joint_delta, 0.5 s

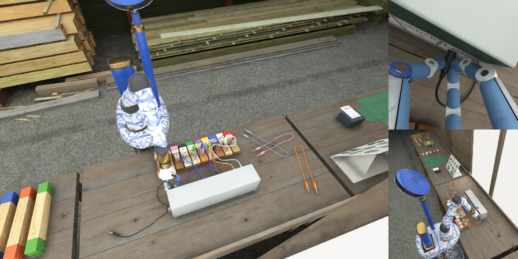R joints -26 33 -11 123 62 -6 46, 543 98 63, 48 -4 -88, -3 -100 3, 4, tips 0 -21 145, 7 1 147, -2 1 145. Torso joints 579. Base. Camera 1000 113 1092, -61 18 -77, 31 95 -3

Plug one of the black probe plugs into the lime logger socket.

R504499505503497496502520t500483499i503505499m492504501
